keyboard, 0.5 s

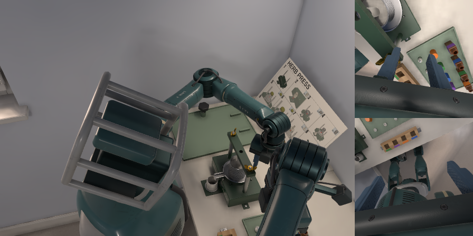R 188 639 316, 0 100 0, 6 0 -100, 110. L 277 939 663, 0 100 -1, 86 0 -50, 46. Base. Camera 1151, -1 73 69, 100 1 0

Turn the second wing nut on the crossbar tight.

L> a29 s23 x1
